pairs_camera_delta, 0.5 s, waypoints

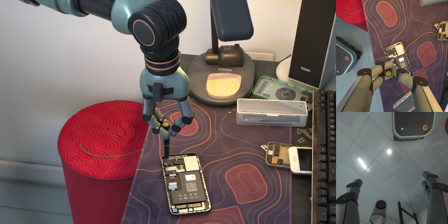R -686 360 769, 1 76 65, 81 -38 44, 126, tips 0 -75 146, 12 74 147, -12 74 147. L 3 32 1057, 8 75 66, 95 15 -29, 0, tips 0 5 145, 12 -5 146, -12 -4 146. Camera 826, -1 -76 -65

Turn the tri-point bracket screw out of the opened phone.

R: position x=+0 y=+0 z=+0 rotation rx=+0.0 ry=+0.0 rz=-0.1 | L: position x=+0 y=-1 z=+4 rotation rx=-0.6 ry=-27.1 rz=-22.8 thumb thumb_x=+0 thumb_y=-5 thumb_z=-2 index index_x=+0 index_y=+4 index_z=-2 middle middle_x=+0 middle_y=+3 middle_z=-1
